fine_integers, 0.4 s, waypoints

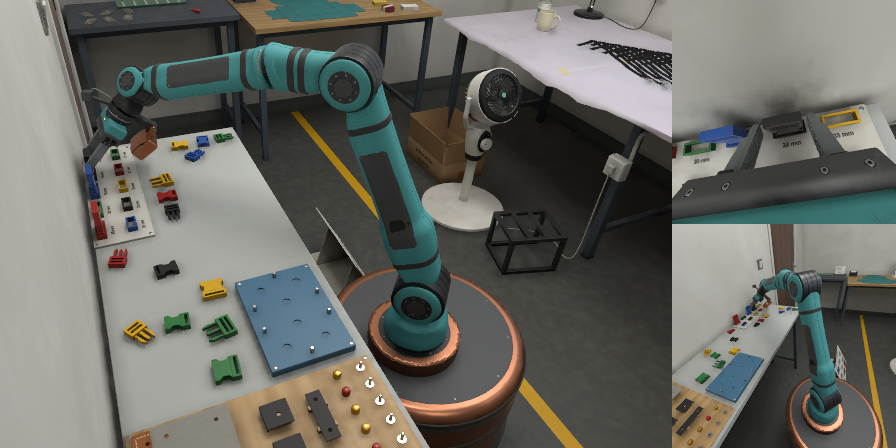R 506 -760 916, 61 -27 -74, -41 -91 -1, 61. Base. Camera 1007 482 1632, -61 -51 -60, -66 75 4
50622,-75967,91568,27459,-5955,10581,6145,0,0,0

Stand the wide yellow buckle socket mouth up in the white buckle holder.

49893,-74591,100829,28081,-4859,10476,6145,1,-10,0
